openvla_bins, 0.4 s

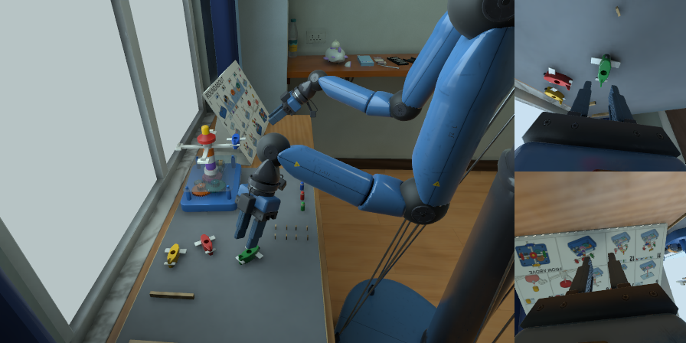R 60 -207 1271, -73 56 40, -3 56 -83, 30. L -26 158 770, -28 92 27, 67 39 -63, 34. Base. Camera 1502, -4 -83 -55

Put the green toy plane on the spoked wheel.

128 128 128 128 128 128 80 128 130 129 128 128 128 91 128 128 128
